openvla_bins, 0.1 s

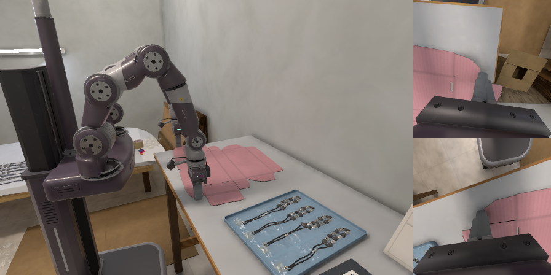R -31 214 855, 4 94 33, -26 -31 92, 0. L -152 42 1278, 3 93 35, -26 -33 90, 0. Base. Camera 503, -3 -94 -34

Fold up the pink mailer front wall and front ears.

128 128 128 128 128 128 0 130 124 120 128 128 128 0 128 128 128
